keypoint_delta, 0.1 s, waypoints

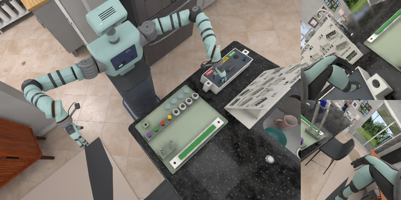R -435 715 151, 0 100 -1, 44 -1 -90, 81, tips 13 -10 103, 18 89 104, 3 90 105. L 314 864 517, -4 100 1, -71 -3 71, 31, tips 12 -16 105, 20 -60 106, 6 -59 105. Base. Camera 1904, -12 90 42, 99 13 0

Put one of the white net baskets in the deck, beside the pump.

R500499499499501499501501499 L429510470488500517516500483t501510500i500490500m500487500 B500500500
